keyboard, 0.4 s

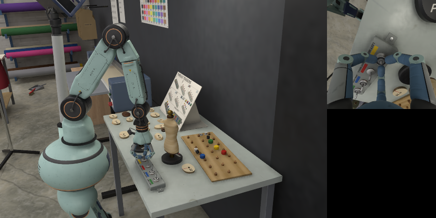R -129 743 1302, -1 100 0, 94 1 35, 19, tips 0 -19 132, 15 9 131, -15 8 132. Base. Camera 782, -2 35 94, 100 5 0

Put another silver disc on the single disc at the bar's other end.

> f6 x15
